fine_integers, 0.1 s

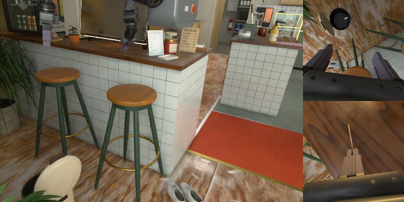R 421 -156 958, 51 -31 -80, -52 -85 0, 2. L 366 510 1098, 17 1 -98, 74 -66 12, 94. Base. Camera -489 1151 1268, 41 -81 -41, -88 -47 5
42142,-15612,95785,27222,-7687,9080,176,36555,51002,109791,28001,12609,2528,9400,0,0,0

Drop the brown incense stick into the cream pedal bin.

42067,-15600,98471,26703,-8710,8923,0,36574,50977,109789,28000,12608,2531,9400,-4,-5,-1
